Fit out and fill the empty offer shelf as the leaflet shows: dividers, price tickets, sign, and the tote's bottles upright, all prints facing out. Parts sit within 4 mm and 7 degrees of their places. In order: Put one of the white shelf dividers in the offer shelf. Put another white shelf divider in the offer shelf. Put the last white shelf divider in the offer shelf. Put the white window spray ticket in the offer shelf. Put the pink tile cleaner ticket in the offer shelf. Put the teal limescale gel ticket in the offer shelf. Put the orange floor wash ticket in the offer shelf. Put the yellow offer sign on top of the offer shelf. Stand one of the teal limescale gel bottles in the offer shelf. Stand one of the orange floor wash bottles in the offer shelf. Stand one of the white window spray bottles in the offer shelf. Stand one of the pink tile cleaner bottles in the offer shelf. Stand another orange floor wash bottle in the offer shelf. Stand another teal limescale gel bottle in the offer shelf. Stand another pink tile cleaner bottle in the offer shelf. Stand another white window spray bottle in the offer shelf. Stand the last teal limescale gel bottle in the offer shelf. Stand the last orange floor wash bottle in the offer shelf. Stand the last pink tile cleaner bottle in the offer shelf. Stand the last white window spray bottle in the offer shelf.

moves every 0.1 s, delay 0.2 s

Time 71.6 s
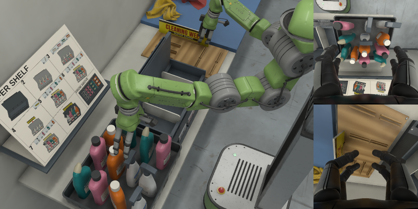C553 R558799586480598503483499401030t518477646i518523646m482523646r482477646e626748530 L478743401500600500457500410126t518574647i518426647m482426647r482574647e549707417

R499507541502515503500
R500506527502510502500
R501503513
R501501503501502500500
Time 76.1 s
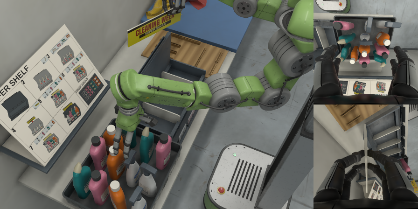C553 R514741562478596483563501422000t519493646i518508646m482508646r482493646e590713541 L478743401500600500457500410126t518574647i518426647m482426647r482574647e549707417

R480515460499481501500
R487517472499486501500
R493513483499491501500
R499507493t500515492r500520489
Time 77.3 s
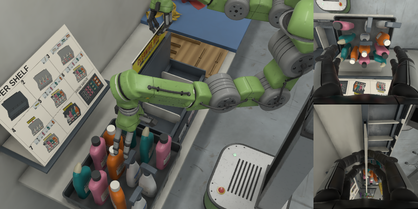C553 R500746535488595473590499457000t519493646i518508646m482508646r482493646e579711534 L478743401500600500457500410126t518574647i518426647m482426647r482574647e549707417

R504506502
R503505501501500500500
R501505500502500499500
R500506499503500499500
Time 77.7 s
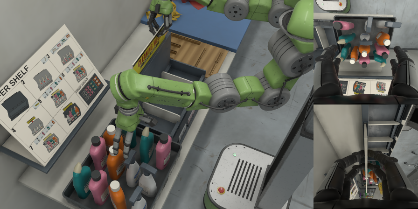C553 R501749536489595472591498458000t519493646i518508646m482508646r482493646e579712534 L478743401500600500457500410126t518574647i518426647m482426647r482574647e549707417

R501506498
hold
R502500501
R502500501500500500500
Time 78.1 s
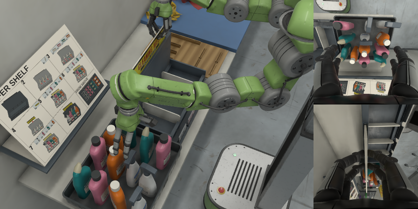C553 R500752535490596475591499458000t519493646i518508646m482508646r482493646e579713533 L478743401500600500457500410126t518574647i518426647m482426647r482574647e549707417

hold
Rt500512494i500483492m500483492r500515493 L502500502t500497500i500503500m500503500r500497500
Rt500504498i500494498m500494498r500505498 L504504508500499500500t500492500i500509500m500509500r500491500
Rt500499500i500501500m500501500r500499500 L507511516t500488500i500512500m500512500r500488500
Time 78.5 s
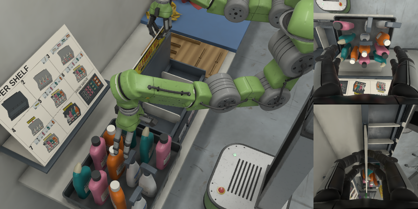C553 R500752535490596476591499458000t519493646i518508646m482508646r482493646e579713533 L478743401500600500457500410126t518574647i518426647m482426647r482574647e549707417

R502499501t500499500i500501500m500501500r500499500 L511520528500498500500t500489500i500511500m500511500r500489500
Rt500498500i500502500m500502500r500499500 L513528537500497500500t500492500i500511500m500511500r500489500
Rt500498500i500502500m500502500r500498500 L515535544500497500500t500494500i500511500m500511500r500489500
R502496500t500494500i500505500m500506500r500494500e500491500 L515539545500497500500t500495500i500511500m500511500r500489500
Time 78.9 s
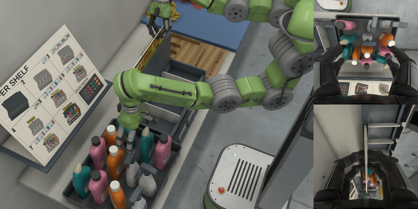C553 R500752535490596476591499458002t519492646i518510647m482510646r482491646e579713533 L480747407500600500458500409108t518562647i518438647m482438647r482562647e552712420

R502487500t500489500i500511500m500511500r500488500e500486500 L514540539501497500500t500494500i500511500m500511500r500489500
R505478502500501500500t500484500i500515500m500515500r500484500 L511539530501498500500t500493500i500511500m500511500r500489500
R517472511501503500500t500482500i500518500m500518500r500481500 L508533519t500492500i500511500m500511500r500489500
R530471520502505499500m500513500 L504522509500499501500t500492500i500512500m500512500r500488500
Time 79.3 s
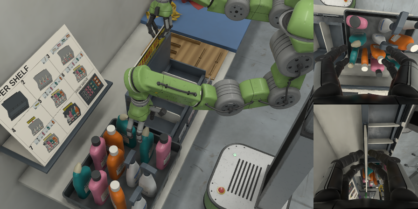C553 R500751536490596475591499458010t519487646i518513646m482514646r482488646e579710533 L485761423500600499462499408090t518555647i518450647m482450647r482550647e558726427

R544481530502507499500 L503511503t500491500i500505500m500505500r500495500
R552491536502508498500 Lt500491500i500505500m500505500r500495500
R556504539502509497500 L502499501t500491500
R555513539503509497500e542502503 Lt500497500i500508499m500508499r500492499
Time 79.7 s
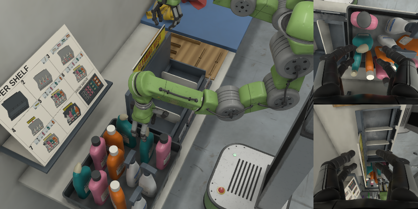C553 R508740541489597478588499453047t518468646i518531647m482532647r482469646e587707534 L487773429500600500464500407067t518546647i518463647m482463647r482537647e561735429

R553521538503509497500e539510502 Lt500487497i500523494m500523494r500477494
R552525536503509497500e534518501 Lt500498500i500501500m500501500r500499500
R553527536502509497500 Lt500499500i500493501m500493501r500507501
R554524536502509497500
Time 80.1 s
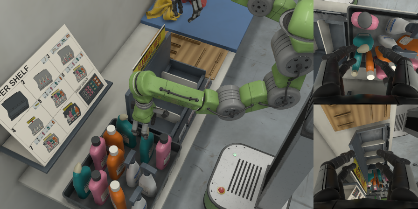C553 R533743559487598483580500440050t519467646i518533647m482533647r482467646e605709536 L487773430499600500464500407046t518535646i518473646m482473646r482527646e561735429

R555521536503509496500
R556519535503509496500
R557518535503509497500
R557518534502509497500
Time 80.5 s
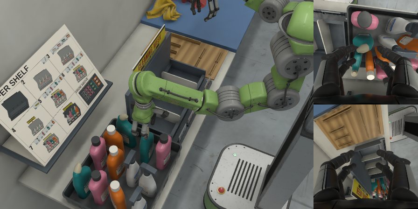C553 R554753573489599488572500430050t518467646i518533647m482533647r482467646e618717535 L487773430499600500464500407051t518534646i518467646m482467646r482533646e561735429

R557517533502508497500
R558517532502508497500
R559517531502508497500
R560517529502509496500
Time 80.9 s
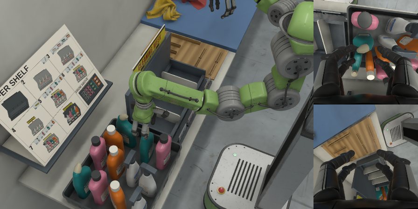C553 R577760587490599492563500422050t518467646i518533647m482533647r482467646e628721533 L487773430499600500464500407052t518534646i518466646m482466646r482534646e561735429

R561517528503509496500
R562517526503509496500
R562516524502510496500
R562515522502511496500
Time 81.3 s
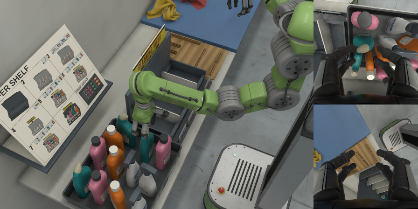C553 R601767599493600496553500415050t518467646i518533647m482533647r482467646e634724533 L487773430499600500464500407052t518534646i518466646m482466646r482534646e561735429

R560514520502510496500
R554512517502509496500
R542510512502507497500
R529506508502505498500
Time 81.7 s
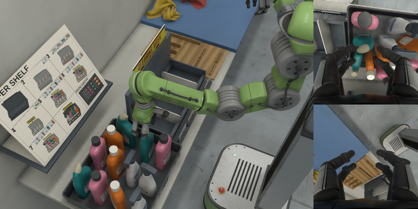C553 R626773608497600498540500408050t519467646i518533647m482533647r482467646e638726535 L487773430499600500464500407052t518534646i518466646m482466646r482534646e561735429

R515503504501503498500
R506501501
hold
hold
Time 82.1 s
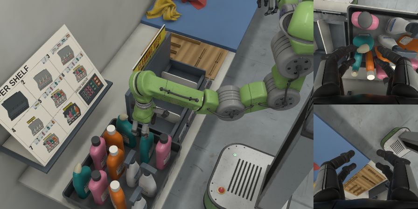C553 R638776612499600500533500406050t519467646i518533647m482533647r482467646e640728537 L487773430499600500464500407052t518534646i518466646m482466646r482534646e561735429

hold
hold
L502499499
hold
hold
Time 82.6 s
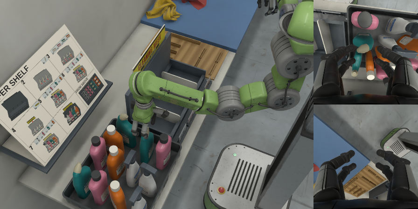C553 R639776612500600500532500405050t518467646i518533647m482533647r482467646e640728537 L487773430499600500464500407052t518534646i518466646m482466646r482534646e561735429

hold
L501505499t500495500i500505500m500505500r500495500
R501499499 L500512500501500499500
L500520500t500495500i500505500m500505500r500495500e501506500
L500524500t500495500i500505500m500505500r500495500
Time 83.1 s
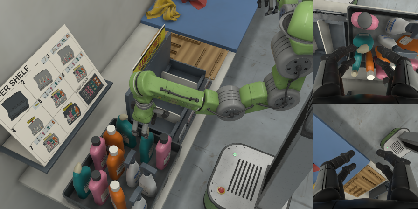C553 R639776612500600500532500405050t518467646i518533647m482533647r482467646e640728537 L488774430499600500464500407050t518533646i518467646m482467646r482533646e561736429

L501522499t500495500i500505500m500505500r500495500
L501515500t500495500i500505500m500505500r500495500
L501507500t500495500i500505500m500505500r500495500
Lt500495500i500505500m500505500r500495500
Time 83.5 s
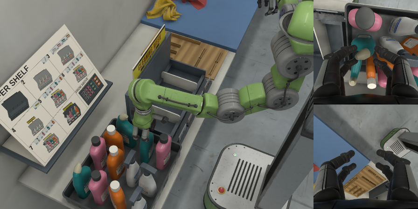C553 R639776612500600500532500405050t518467646i518533647m482533647r482467646e640728537 L487782430501600501464501407039t518527646i518472647m482472647r482528647e562739428

L501500499t500495500i500505500m500505500r500495500
Lt500495500i500505500m500505500r500495500
Lt500495500i500505500m500505500r500495500
Lt500495500i500505500m500505500r500495500
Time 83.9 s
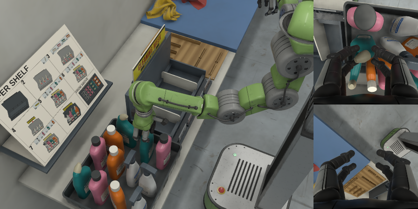C553 R639776612500600500532500405050t518467646i518533647m482533647r482467646e640728537 L487785430500600501464501407025t518520646i518479647m482479647r482521647e562740428

Lt500495500i500505500m500505500r500495500
Lt500495500i500505500m500505500r500495500
Lt500495500i500505500m500505500r500495500
Lt500495500i500505500m500505500r500495500
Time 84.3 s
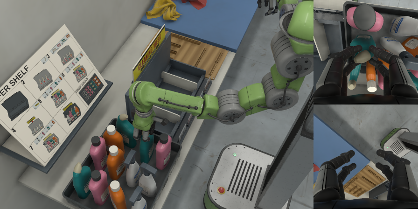C553 R639776612500600500532500405050t519467646i518533647m482533647r482467646e640728537 L487785430500600501464501407013t518513646i518485647m482485647r482515647e562740428

Lt500495500i500505500m500505500r500495500
Lt500499500i500505500m500505500r500495500
Lt500501500i500506500m500506500r500495500
Lt500497499i500503499m500504499r500497499
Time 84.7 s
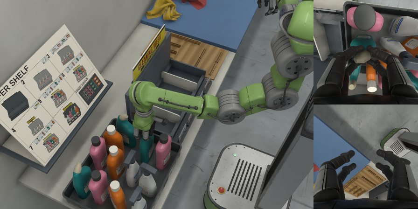C553 R639776612500600500532500405050t518467646i518533647m482533647r482467646e640728537 L487785430500600501464501407004t518508647i518489647m482489647r482510647e562740428

Lt500493497i500507496m500508496r500493496
Lt500491496i500509495m500509495r500491495
Lt500493497
Li500509496m500509496r500492496
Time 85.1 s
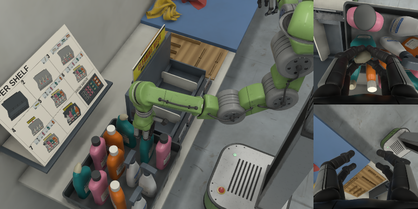C553 R639776612500600500532500405050t519467646i518533647m482533647r482467646e640728537 L487785430500600501464501407000t519507647i518492647m482492647r482507647e562740428

hold
hold
L501497500
hold
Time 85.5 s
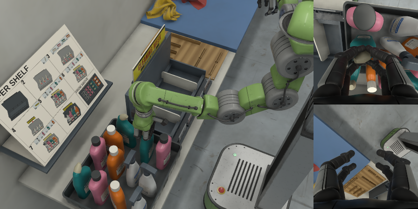C553 R639776612501600500532500405050t519467646i518533647m482533647r482467646e640728537 L487785430500600501464501407000t519506646i518493646m482493646r482506646e562740428

hold
hold
L501489499
L501477501
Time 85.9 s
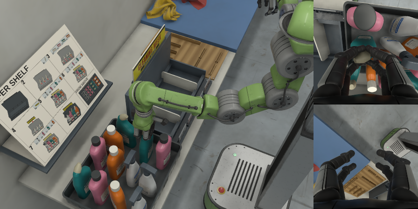C553 R638776612501600500532500405050t519467646i518533647m482533647r482467646e640728537 L487785430500600501464501407000t519506646i518493646m482493646r482506646e562740429

L501464506
L502455515500501500500t499493497i500510495m500510495r500491496
L505454529500502500500t499492497i500511495m500511495r500490496
L509459542500502499500t500491496i500513494m500512494r500488495
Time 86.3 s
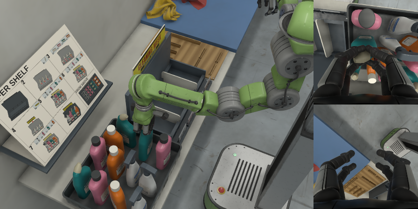C553 R638776612501600500532500405050t518467646i518533647m482533647r482467646e640728537 L487775431500600501464500407000t519506646i518493646m482493646r482506646e561737429

L513472552500502499500t500491496
L515481558500503499500
L516490560
L516493560501502500500
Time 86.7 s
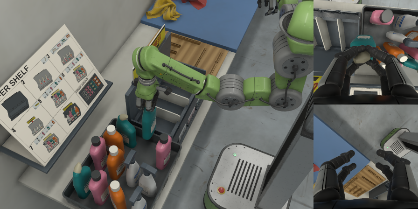C553 R639776612501600500532500405050t518467646i518533647m482533647r482467646e640728536 L491761449500600500461500408000t519505646i518493646m482494646r482506646e561727434

L517497560501502500500
L517498559501502500500
L517499559
L517498560501501500500
